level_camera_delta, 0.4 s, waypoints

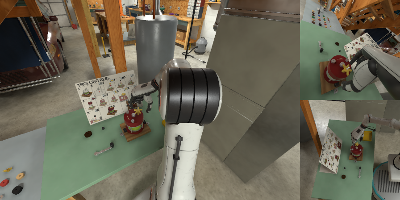R -63 549 587, -9 100 2, -97 -9 23, 52, tips 22 16 177, 21 117 178, 9 62 106, -14 57 94, -30 55 84. Base. Camera 722, 0 63 77, 100 0 0

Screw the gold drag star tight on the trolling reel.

R518501504502500508501t499499500i500500500m500500500r500500499l500500500 B500500500
